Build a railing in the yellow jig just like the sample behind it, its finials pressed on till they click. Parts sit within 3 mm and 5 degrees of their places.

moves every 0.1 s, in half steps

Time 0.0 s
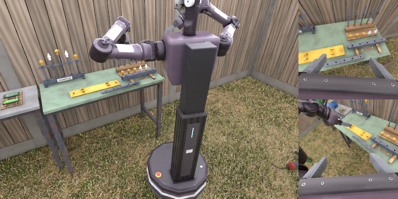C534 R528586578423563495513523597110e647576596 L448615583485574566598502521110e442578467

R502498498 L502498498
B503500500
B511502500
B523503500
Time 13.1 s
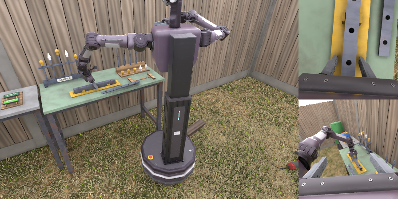C534 R511583621404521480482510598110e647600630 L384704600530594517549500413054e411590548

L503478494e503490494
L505462497e503478492
L501440504e505454497
L498422512500496500482e509432509
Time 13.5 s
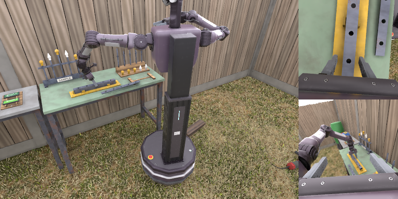C534 R511583620404521480481510598110e647601630 L384699600530594517549500413054e412585546

L488418535500488500500e510434526
L478428561500482500500e508458542
L485442581500476498500e504482539
L502446587502470498500e502492525
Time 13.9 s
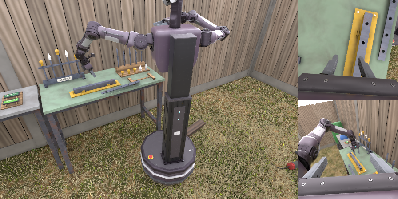C534 R512583620404521480482510598110e647601630 L380681613528594521560500420044e413575553

L531452584502466500500e500498498
L559460574502464500500e499504482
L577468565502464500500
L581470565502464500500
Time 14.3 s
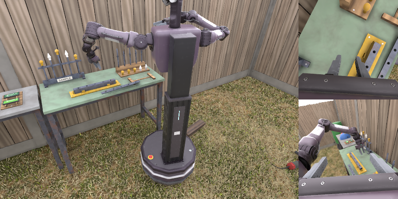C534 R512583620404521480481510598110e647600630 L391673630521594528579501439036e413575550

L581472565502464500500
L581474565502464500500
L581476563502464498500
L581474561502464498500
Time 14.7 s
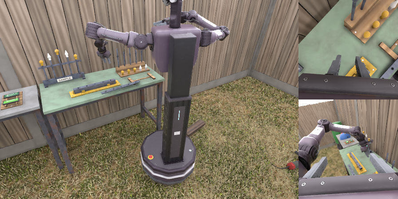C534 R511583620404521480481510598110e647600630 L406668644513593534592501460036e413575552

L581472561502462500500
L581472563502462500500
L581472563502464498500
L579472563502464498500
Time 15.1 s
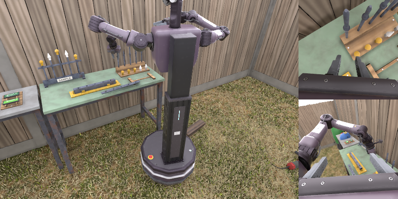C534 R512583620404521480482510598110e647600630 L426662660502593537600501491036e417567565

L573472566502464498500
L564472571502464498500e543476590
L542472578502464498500e543490588
L515470583502466500500e547494584
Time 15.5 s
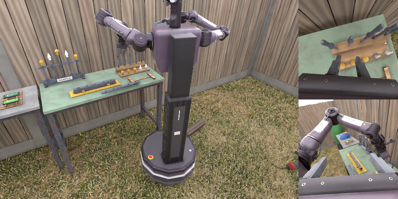C534 R512583620404521480482510598110e647600630 L440656676493592538598500518036e426561584

L497474572502474500500
L488480553502482498500
L487488528
hold
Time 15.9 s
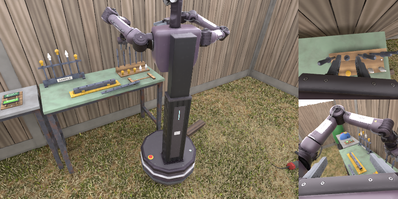C534 R512583621404521480482510598110e647600630 L438652689488592537595500532036e433561594

L498496498
hold
L500498498500498502500
L500508498
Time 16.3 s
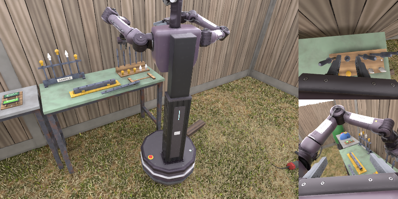C534 R512583620404521480482510598110e647600630 L438652689487592537594500533036e433560594

L500522498
L500536498
L498544498
L498542500
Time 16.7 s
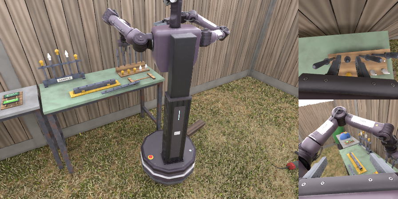C534 R512583621404521480482510598110e647600630 L438659690487592537594500533036e433563596

L500534498
L502518498
hold
hold
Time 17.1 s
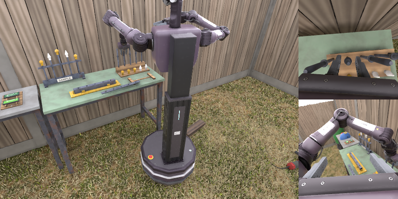C534 R512583620404521480481510598110e647600630 L438664690487592537594500533036e433566598

L501498496500500500464
hold
hold
hold
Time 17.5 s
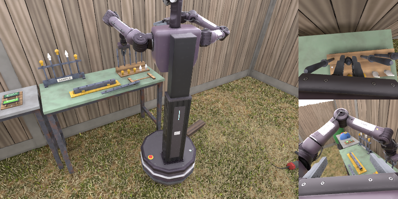C534 R512583620404521480481510598110e647600630 L438664689487592537594500533017e433566598

hold
hold
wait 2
L502476498
L500450498
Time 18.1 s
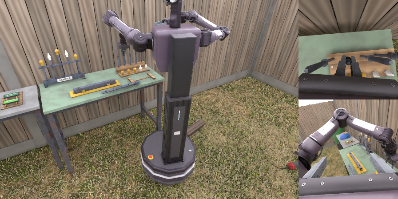C534 R512583621404521480482510598110e647600630 L438663689487592537594500533011e433565597

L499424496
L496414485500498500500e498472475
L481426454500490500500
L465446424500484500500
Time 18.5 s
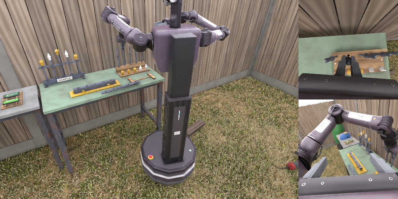C534 R512583621404521480481510598110e647600630 L436647685486592536593500536011e431558590

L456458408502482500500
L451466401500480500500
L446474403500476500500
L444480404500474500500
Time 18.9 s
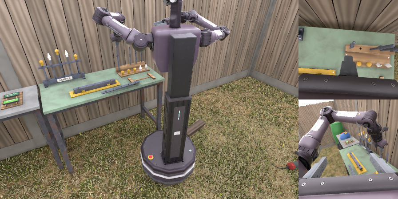C534 R512582620404521480481510598110e647600630 L425639665480592535586499550000e422558570

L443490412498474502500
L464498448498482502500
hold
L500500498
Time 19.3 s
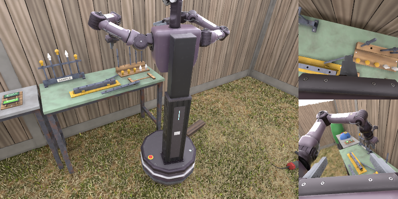C534 R511583620404521480481510598110e647600630 L417638653476592532580500561000e418562560

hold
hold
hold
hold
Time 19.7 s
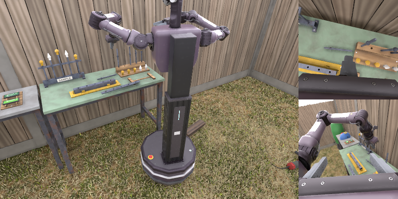C534 R512583620404521480481510598110e647600630 L417638653476592531580500561000e419562560

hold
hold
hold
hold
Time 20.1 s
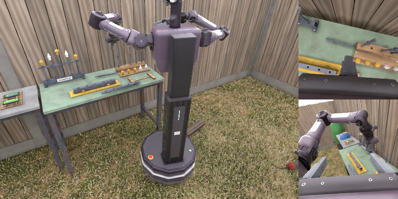C534 R512583621404521480482510598110e647600630 L417638653476592531579500561000e419562560

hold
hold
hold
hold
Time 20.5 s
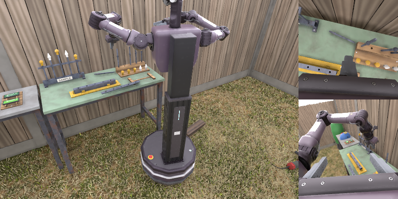C534 R512583620404521480481510598110e647600630 L417638653476592531579500561000e419562560

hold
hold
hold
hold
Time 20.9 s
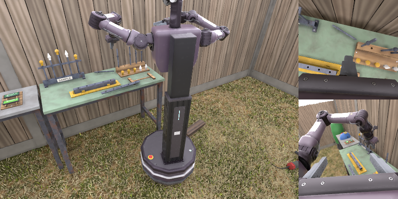C534 R512583620404521480481510598110e647600630 L417638653476592531579500561000e419562560

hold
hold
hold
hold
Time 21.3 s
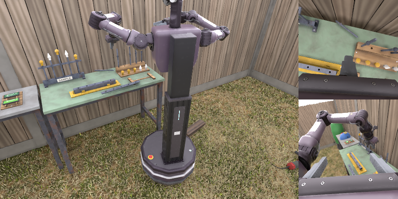C534 R512583620404521480481510598110e647600630 L417638653476592531579500561000e419562560

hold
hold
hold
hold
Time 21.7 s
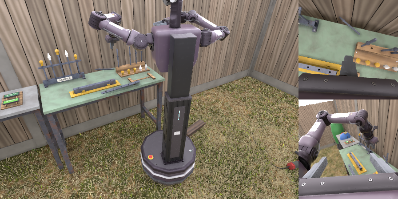C534 R512583620404521480481510598110e647600630 L417638653476592531579500561000e419562560

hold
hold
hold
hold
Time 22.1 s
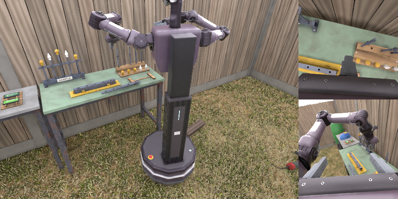C534 R512583620404521480481510598110e647600630 L417638653476592531579500561000e419562560

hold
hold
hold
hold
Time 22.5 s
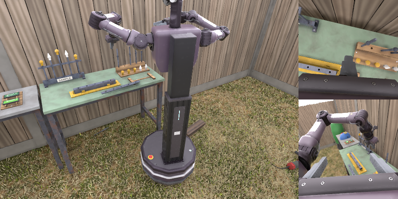C534 R512583620404521480481510598110e647600630 L417638653476592531579500561000e419562560

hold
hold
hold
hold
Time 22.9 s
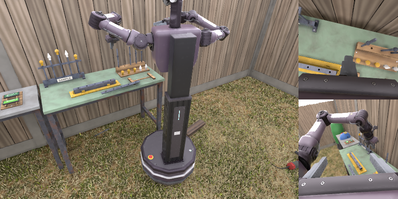C534 R512583620404521480481510598110e647600630 L417638653476592531579500561000e419562560

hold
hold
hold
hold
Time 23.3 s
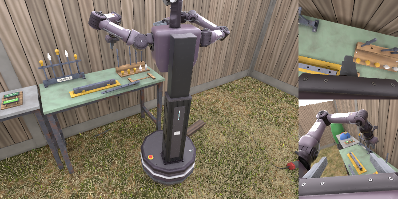C534 R512583620404521480481510598110e647600630 L417638653476592531579500561000e419562560

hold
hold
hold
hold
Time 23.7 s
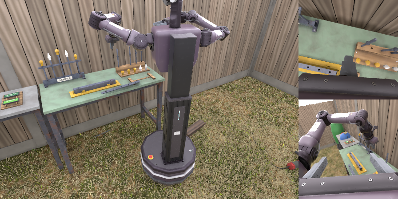C534 R512583620404521480481510598110e647600630 L417638653476592531579500561000e419562560

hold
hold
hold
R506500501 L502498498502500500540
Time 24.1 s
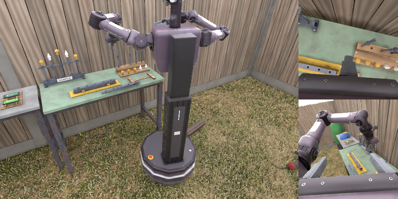C534 R512583620404521480481510598110e647600630 L417638653476592531579500561000e419562560

R521506509500502500500 L508502501507500505540
R539514522500504498500 L514504502513502510540
R561522536501506496500 L520506503518502515540
R578528547501506496500 L523508506525502518540
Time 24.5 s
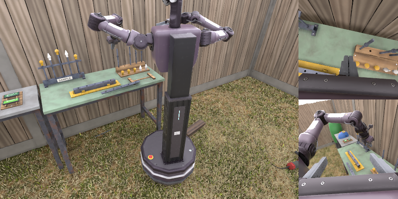C534 R519586626404523483485510598110e655601622 L419639654470587539580500560007e417564558

R587532552503508496500 L525508508527502520540
R589534552503508494500 L525508508527502520540
R590534547501508494500 L525510508527502518540
R590534543501510494500 L525510508529502519540
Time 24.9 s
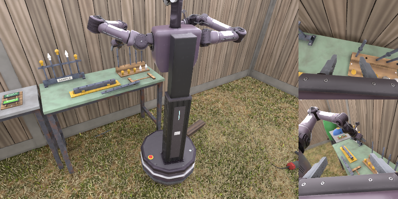C534 R539593637404527489491509599110e667595599 L424641656459571557581500559065e416567557

R591534539501510494500 L525510506527502520540
R594534535501508494500 L523508506525502518531
R596536531501510494500e504464426 L517504505520502515500
R597536525501510492500e501468431 L512502502515500510500
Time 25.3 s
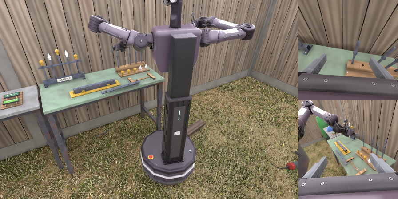C534 R560601646405531496499509600110e671585579 L429643658451553569582500558110e416567562

R596534517503510492500e496470435
R597536513501510492500 L502500498
R598536509501510492500
R599536503501510492500
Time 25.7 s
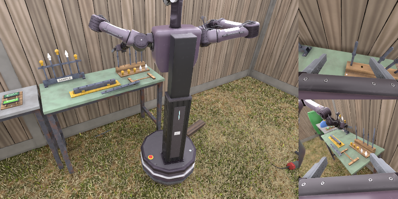C534 R582609649407536504507507599110e669577565 L430644658450550570582500558110e417567564

R599536499501512492500
R600534495501512494500
R599534489503510492500
R598534483501510492500
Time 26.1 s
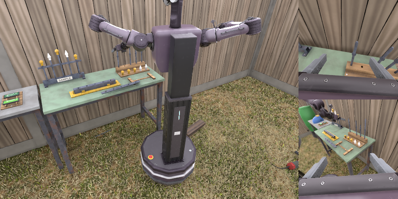C534 R605617649410541513517505598110e664570555 L430644658450550570582500558110e417567564

R598534479501512492500 L498498498502500500500
R597532477501512492500
R595532472501510492500
R596532469501510492500
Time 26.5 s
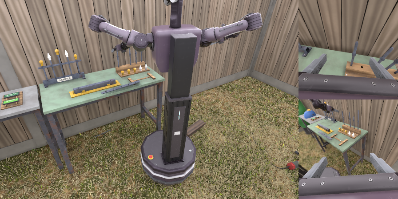C534 R627625644413545521525503597110e660562551 L430643658450550571582500558110e417567563

R594530468501512492500
R586528469501510494500
R565522476501508496500
R543514483501506496500
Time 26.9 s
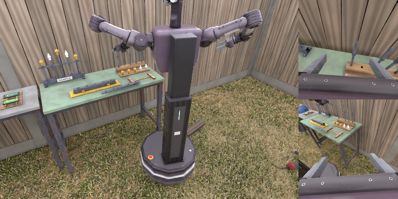C534 R644631638417548528532501595110e658559551 L430643658450550571582500558110e417567563

R520506491
R505500497 L498500498
hold
hold
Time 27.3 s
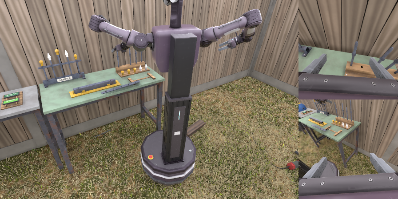C534 R648632637418549529534500594110e658559551 L430644658450550571582500558110e417567563

hold
hold
hold
R496498497 L499500496
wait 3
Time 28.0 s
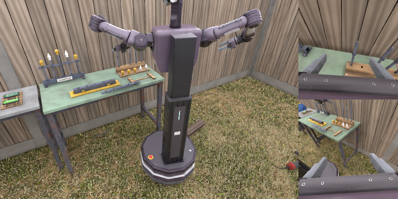C534 R648632637418550529534500594110e658559551 L430644658450550571582500558110e417567563

L498498498 B497500500
B490500500
B479500500
B468500500
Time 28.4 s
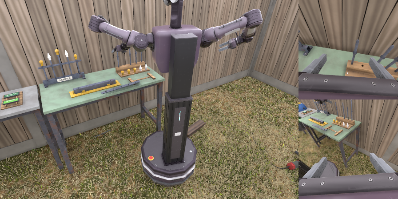C534 R648632635418550529534501594110e659559546 L431644656450550571582500558110e417567558

B457500500
B449500500
B443500500
B440500500
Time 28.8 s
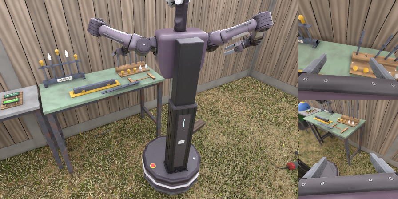C534 R653632610418549530534500594110e663559525 L436643632450550571582500558110e422567537

B437500500
B436500500
B437500500
B441500500
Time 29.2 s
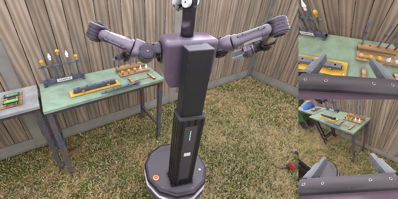C534 R659632583418549529534500594110e669559497 L441643604450550571582500558110e427567509

B446500500
B453500500
B461500499
B471500499
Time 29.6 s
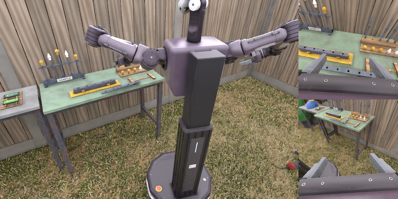C534 R663632561418549530534500594110e673559476 L446643583450549571582500558110e432567489

B482500500
B492500501
hold
hold
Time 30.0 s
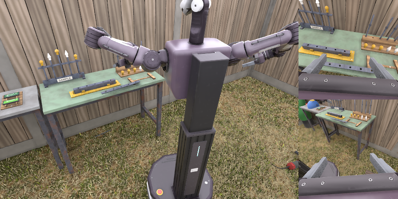C534 R664632557418549530534500594110e674559471 L446643578450550571582500558110e433567483

hold
hold
hold
hold
